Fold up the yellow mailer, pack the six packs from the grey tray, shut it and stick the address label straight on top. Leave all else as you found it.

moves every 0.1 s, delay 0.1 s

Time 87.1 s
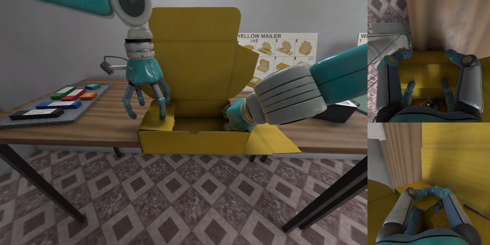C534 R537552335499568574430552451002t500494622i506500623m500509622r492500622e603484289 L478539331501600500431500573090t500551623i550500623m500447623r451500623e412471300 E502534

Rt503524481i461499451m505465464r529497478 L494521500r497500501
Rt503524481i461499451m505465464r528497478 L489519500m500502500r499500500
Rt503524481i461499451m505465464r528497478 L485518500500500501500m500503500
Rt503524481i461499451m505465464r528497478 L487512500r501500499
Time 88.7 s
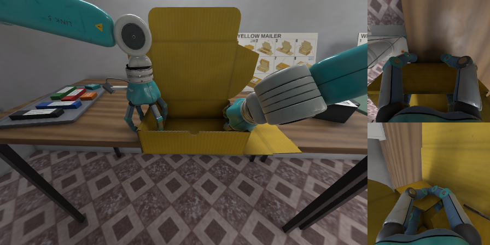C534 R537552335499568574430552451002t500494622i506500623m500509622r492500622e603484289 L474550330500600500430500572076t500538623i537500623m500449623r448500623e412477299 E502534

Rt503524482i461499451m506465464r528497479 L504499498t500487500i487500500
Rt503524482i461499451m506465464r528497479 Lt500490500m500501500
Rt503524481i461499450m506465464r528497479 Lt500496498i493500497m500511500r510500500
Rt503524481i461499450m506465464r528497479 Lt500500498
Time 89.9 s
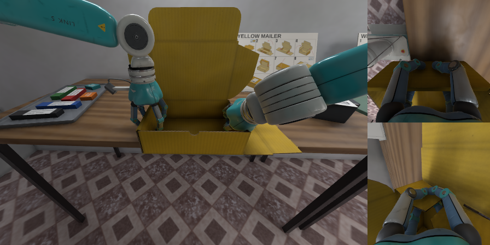C534 R538552335499568574430552451002t500494622i506500623m500509622r492500622e603484289 L476550329500600500430500572039t500518622i517500621m500465622r466500622e413477299 E502534

Rt503524482i461499450m506465464r527497480 Lt500490496i485500493m501511497r509501498
Rt503524482i461499450m506465464r527497480 Lt500490495i484501492m501512497r510501497
Rt503524482i461499450m506465464r527497480 L501499499t500489495i483501492m501513497r512501497
Rt503524482i461499450m506465464r527497480 L500499499i482501491m501515496r513501496
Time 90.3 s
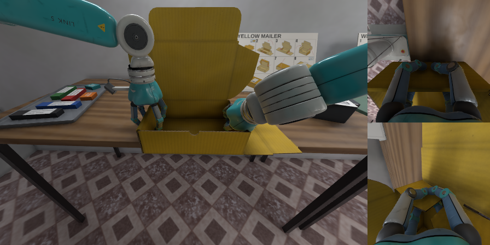C534 R538552335499568574430552451002t500494622i506500623m500509622r492500622e603484289 L476550330500600500430500572034t500515621i515500621m500467622r468500622e413477299 E502534

Rt503524481i461499450m506465464r527497480 Lt500488494i481501490m501516495r515501496
Rt503524481i461499450m506465464r527497480 L499499500t500488493i480501488m502517494r516501495
Rt503524481i461499450m506465464r527497480 Lt500487493i479501488m502519494r517502495
Rt503524481i461499449m506465463r527497480 Lt500486493i479501487m502520493r519502494
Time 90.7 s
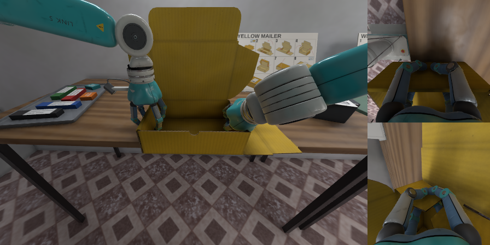C534 R538552335499568574430552451002t500494622i506500623m500509622r492500622e603484289 L475550329500600500430500572033t500514621i514500621m500468622r468500622e413477299 E502534

Rt503523481i461499449m506465463r527497480 Lt500486492i478502486m502522492r520502493
Rt503523481i461499449m506465463r527497480 Lt500486491i477502484m502523491r521502492
Rt503523482i461499450m506465464r527497481 Lt500485491i476502484m502524491r522502492
Rt503523482i461499450m506465464r526497481 Li476502483m502524490r523502491
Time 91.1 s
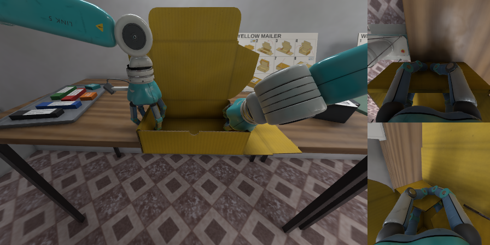C534 R538552335499568574430552451002t500494622i506500623m500509622r492500622e603484289 L475550330500600500430500572030t500513621i513500621m500469622r469500622e412477299 E502534

Rt503523482i461499450m506465464r526497481 Lt501485490i475502482m503523490r521502491
Rt503523482i461499450m506465464r526497481 Lt501485490i475502481m503521491r519502492
Rt503523482i461499450m506465464r526497481 Lt501486490i476502481m503518492r516502493
Rt503523482i461499450m506465464r526497481 Lt500486492i474502480m503516493r515503494
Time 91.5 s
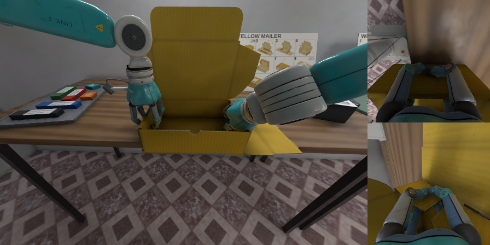C534 R538552336499567574430552452002t500494622i506500623m500509622r492500622e603484289 L474550330500600500430500572012t500506617i507500618m500480618r480500618e412477299 E502534

Rt503523482i461499450m506465464r526497481 Lt500485491i474502479m504517492r516503493
Rt504523482i461499450m506465464r526497481 Lt500484490i473502478m504518491r517503492
Rt504523482i461499449m507465464r526497481 Lt500483488i472502476m504519490r518503491
Rt504523482i461499449m507465464r526497481 Lt500482486i471502474m505520489r519503490
Rt504523482i461499449m507465464r526497481 Lt501482485i470502473m505521488r520503489
Rt504523482i461499449m507465463r526497481 Lt501481484i469502471m505522487r521503488
Rt504523482i461499449m507465463r526497481 Lt501480483i469502470m505523487r522503488
Rt504523482i461499449m507465463r526497481 Lt501479482i469502470m506524486r522503487
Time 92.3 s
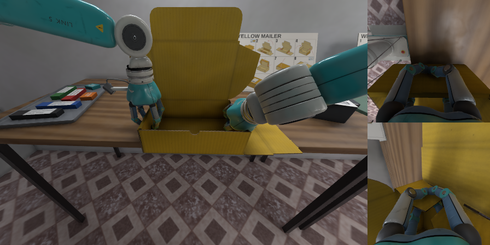C534 R538552336499567574430552452002t500494622i506500622m500509622r492500622e603484289 L474550330499600500430500572011t500505618i506500619m500481619r481500619e412477299 E502534

Rt504523482i461499449m507465463r526497481 Lt501479481i468502469m506524485r523503486
Rt504523482i461499449m507465463r526497481 Lt501478480i468502469m506524485r523503486
Rt504523482i460499449m507465463r526497481 Lt501481483i472503474m507521488r519504489
Rt504523482i460499449m507465463r526497481 Lt501485489i478503483m507512495r510504496
Rt504523482i460499449m507465463r526497481 L504499499t501489492i484504489m508504498r502504499
Rt504523483i460499449m507465464r526497482 L505501499500499501500t501492494i488504492m508499500r497504501
Rt504523483i460499449m507465464r526497482 L505503499500500503500t501494496i492500496m505498501r493505502
Rt504523483i460499449m507465464r525497482 L505505499500500505500t500496498i494500497m504496501r493504502
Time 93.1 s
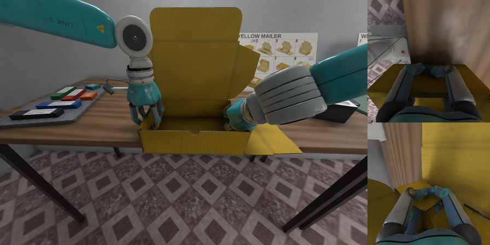C534 R538552336500567574430552452002t500494622i506500623m500509622r492500622e603484289 L475551330499600500430499571012t500506618i506500619m500480620r480500620e413477299 E502534

Rt504523482i460499448m507465463r525497481 L505506499500500506500t500498499i496500498m504495502r494504502
Rt504523482i460499448m507465463r525497481 L505507499500501507500t500499500i497500499m503496502r500500499
Rt504523482i460499448m507465463r525497481 L505507498500501507500t500500501i498500499m500499500r501500499
Rt504523482i460499448m507465463r525497482 Li499500500r501500499
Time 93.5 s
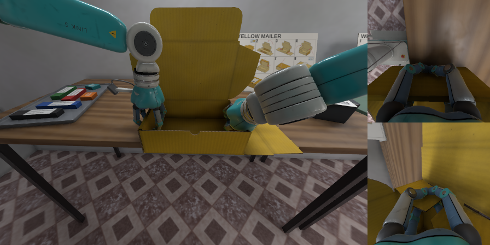C534 R538552336500567574430552452002t500494622i506500623m500509622r492500622e603484289 L475553330489599500430492571018t500507619i507500620m500475622r473500622e418478300 E502534

Rt504523482i460499448m507465463r525497482 Lr499500501
Rt504523482i460499448m507465463r525497482 L503500499500500500500i499500500m500499500r498500501
Rt504523482i460499448m507465463r525497482 Lt500497499i496500499m500501500r500500501
Rt504523482i460499448m507465463r525497482 L503499499500500499500t500498499i497500499
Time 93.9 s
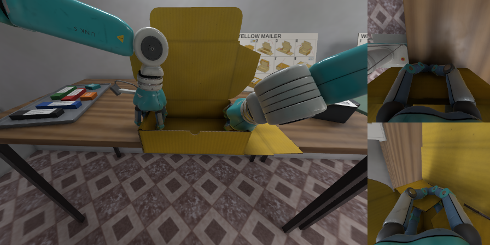C534 R538552336500568574430552452002t500494622i506500623m500509622r492500622e603484289 L475554330486599500431490571019t500508621i509500621m500476621r474500622e421478301 E502534

Rt504523482i460499448m507465463r525497482 L503496498500500495500t500499500i499500500m500501500r501500500
Rt504523482i460499448m507465463r525497482 L503493498500500492500t500501500i501500500m500499500r499500500
Rt504523482i460499448m507465463r525497482 L503490498500499491500t500502499i502500499m500497500r497500499
Rt504523482i460499448m507465463r525497482 L503486498500499491500t500504499i503500499m500495500r496500499
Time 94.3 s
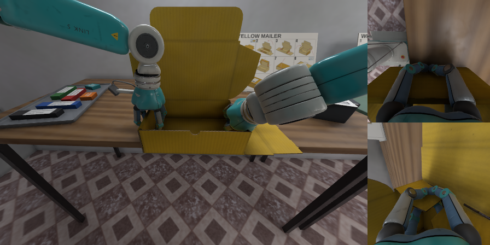C534 R538552335500568574430552452002t500494622i506500623m500509622r493500622e603484289 L475553329491600500430494571019t500509621i509500622m500476621r474500622e417478300 E502534

Rt504523482i460498448m507465463r524497482 L503475499t500505499i505500499m500494500r495500500
Rt504523482i460498448m507465463r524497482 L503465499500500498500t500521501i521500501m500485502r486500502
Rt504523482i460498448m507465463r525497482 L503460499500500499500t500531501i531500500m500480502r480500502
Rt504523482i460498448m507465463r525497482 L505464500t500532499i532500498m500484501r484500501
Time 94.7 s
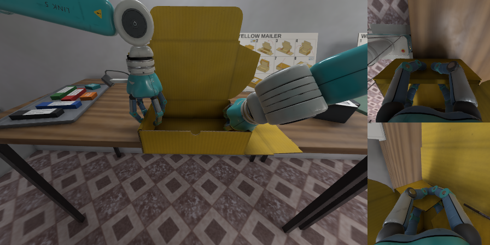C534 R538552335499568574430552451002t500494622i506500622m500509622r492500622e603484288 L476543329499600500429499570035t500518621i518500622m500469621r468500622e412473300 E502534

Rt504523482i460498448m507465463r525497482 L515479500t500513500i516500500m500493500r493500500
Rt504523482i460498448m508465463r525497482 L522494499t500500501i503500501m500501500r501500500
Rt504523482i460498448m508465463r525497482 L517503499i496500501m500504500r504500500
Rt504523483i460498448m508465464r525497483 L506507500t500496501i496500501m500505500r506500500
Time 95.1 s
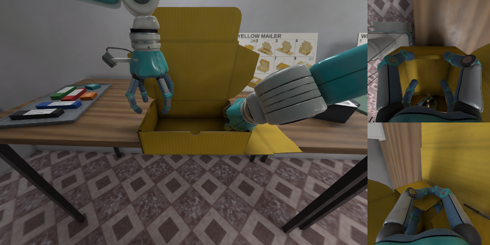C534 R538552335499568574430552451002t500494622i506500622m500509622r492500622e603484289 L482534329500600500429500571075t500544622i544500622m500455623r454500623e416469301 E502534

Rt504523483i460498448m508465464r525497483 L501510499
Rt504523482i460498448m508465463r525497483 L500509499
Rt504523482i460498448m508465463r525497483 L500506499
Rt504523483i460498448m508465464r525497483
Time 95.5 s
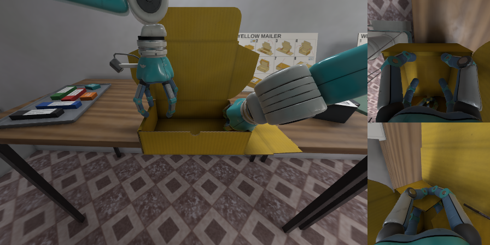C534 R538552336499568574430552451002t500494622i506500623m500509622r492500622e603484289 L484537329499600500429499570067t500540623i541500623m500460623r459500623e419471301 E502534

Rt504523483i460498448m508465464r525497483 Li499500501
Rt504523483i460498448m508465464r525497483 Lt500499500i498500501
Rt504523483i460498448m508465464r525497483
Rt504523483i460498448m508465464r524496483 L500501500t500508500i507500501m500492500r492500500
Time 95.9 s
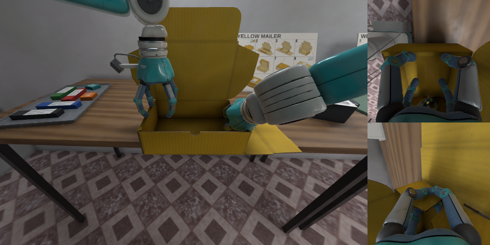C534 R538552336499568574430552451002t500494622i506500623m500509622r492500622e603484289 L484537329499600500429499570066t500540623i541500623m500460623r460500623e419471301 E502534

Rt504523482i460498448m508465463r524496483 L501493501t500519500i518500501m500483500r484500500
Rt504523482i460498448m508465463r524496483 L506487502500499499500t500528499i531500499m500476500r476500500
Rt504523483i460498448m508465464r524496483 L514487501t500525500i530500498m500473500r473500500
Rt504523483i460498448m508465464r524496483 L521493500t500514500i518500498
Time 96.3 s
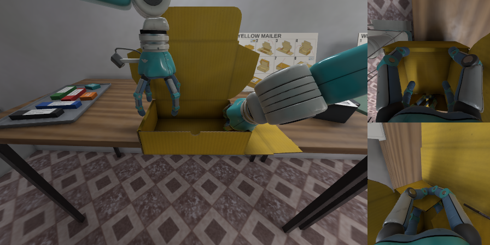C534 R538552335499568574430552451002t500494622i506500623m500509622r492500622e603484289 L486534330499600500428499570106t500562623i561500624m500442624r442500624e420469301 E502534

Rt504523483i460498448m508465464r524496483 L526497500i506500499
Rt504523483i460498448m508465464r524496483 L524506500t500502500i500500501
Rt504523482i460498447m508465463r524496483 L518521500
Rt504523482i460498447m508465463r524496483 L510534500
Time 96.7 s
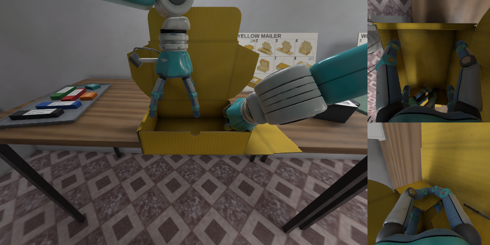C534 R538552335499568574430552451002t500494622i506500623m500509622r492500622e603484289 L496535330499600500428500570126t500572623i574500623m500427623r427500623e429470302 E502534

Rt504523482i460498447m508465463r524496483 L503542499
Rt504523482i460498447m508465463r524496483 L501541499
Rt504523482i460498447m508465463r524496483 L500531499
Rt504523482i460498447m508465463r524496483 L500518500
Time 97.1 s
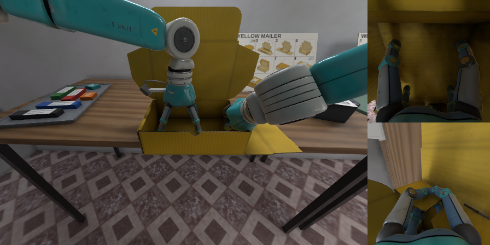C534 R538552335499568574430552451002t500494622i506500622m500509622r492500622e603484289 L498553330499600500429500570126t500573623i573500623m500427623r427500623e434480301 E502534

Rt504523482i460498447m508465463r524496483
Rt504523482i460498447m508465463r524496483
Rt504523482i460498447m508465463r524496483 Li499500500
Rt504523482i460498447m508465463r524496483
Rt504523482i460498447m508465463r524496483 L499503500r501500500
Rt504523482i460498447m508465463r524496483 L499505500
Rt504523482i460498447m508465463r524496483 L499506499i498500500
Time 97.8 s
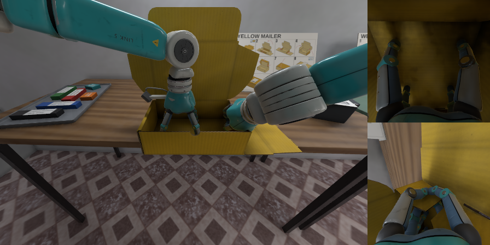C534 R538552336499568574430552451002t500494622i506500622m500509622r492500622e603484289 L498556330500600501429499570126t500573623i574500623m500427623r427500623e435482301 E502534

Rt504523482i460498447m508465463r524496483
Rt504523482i460498447m508465463r524496483 Lm500502501
Rt504523482i460498447m508465464r524496483
Rt504523482i460498447m508465464r524496483 Li497500501
R500502500t502514492i471498475m503476482r514498492 L499507500i497500502
R500500500t500501500i497500499m501497499r502500500 L499508500
R500499500500500500500t500499500i501500500m500501500r499500500 Lt500498500
R500499500t500498500i503500500m500503500r498500500 Lm500503501r502500501
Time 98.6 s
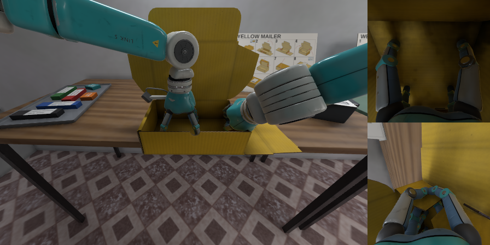C534 R538552336499568574430552451004t500492623i507500623m500510623r491500623e603484289 L498556330500600501429499570126t500573623i574500622m500426623r427500623e435483301 E502534

R500498500t500497499i503500499m500503499r497500499 Lt500498501i496500502
R500497501t500493499i508500499m500507499r493500499 L499508499
R500497501t500491500i510500500m500508500r492500500
R501497501i508500500 Li495500502
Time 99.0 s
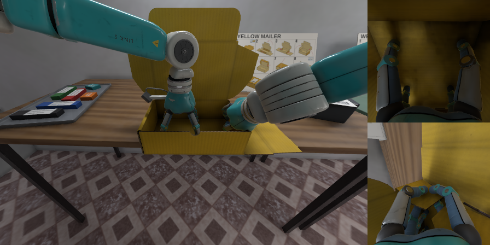C534 R538551335499568574430552451014t500487622i512500622m500514622r487500622e604484289 L498556330500600501429499570126t500573623i574500623m500426623r427500623e435483301 E502534

R501497501t500497501i504500501m500502501r497500501 Lm500503502
Lm500504502
L499509499i495500502
Lt500497501
Li494500502
R500495499t500492500i507500500m500507500r492500500
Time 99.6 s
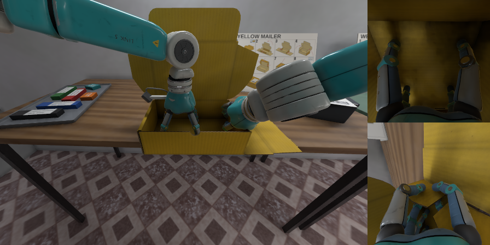C534 R538550336499567574430552451022t500482623i518500623m500518623r482500623e604484289 L498556330500600501429499570126t500573623i574500623m500426623r427500623e435483301 E502534

R500485494t500484500i516500500m500516500r484500500
R500477491498500500500t500477500i523500500m500523500r477500500e504484501
R501475490495500499500t500474500i528500500m500527500r473500500e504478502
R502475489488500499500t500473500i529500500m500529500r471500500e505474501 Lm500505502
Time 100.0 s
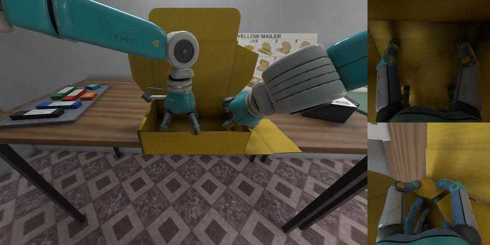C534 R538545333499568573430552451048t500468624i530500624m500530623r470500623e605480289 L498556330500600501429499570126t500573623i574500623m500426623r427500623e435483301 E502534

R504476488478501499500t500472500i529500500m500530500r470500500e507468500 Li494500503
R508479487475501500500t500473498i529500498m500530498r470500498e510467497 Li493500503r503500502
R515484484479500501500t500474493i529500492m500529492r471500492e517476491 Lt500496502
R525490482486501501500t500476488i528500486m500528486r472500486e524485485
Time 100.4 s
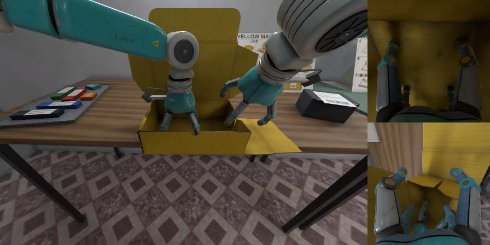C534 R540535327500585552430537439117t500434624i564500624m500565624r435500624e608467289 L498556330500600501429499570126t500573623i574500623m500427623r427500623e435483301 E502534

R533496481492502500500t500480487i522500486m500522486r478500486e529492480 Lm500505502r503500501
R537500481495502500500t500486490e532492476
R539502480496501501500t500493494 Lm500506502
R538502481497501501500t500497497
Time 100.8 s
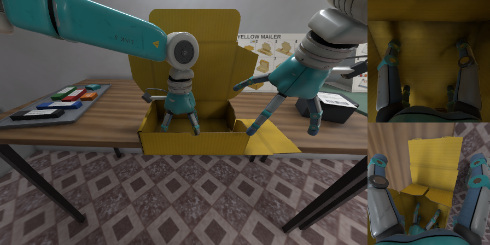C534 R553533318500592539429527436126t500408611i592500611m500592611r408500611e620462280 L498556330500600501429499570126t500573623i574500623m500427623r427500623e435483301 E502534

R537502481497502501500 Li492500503
R532506479497503501500 Li492500502
R523515476498503501500 Lm500506502
R514524475498503501500e510509486
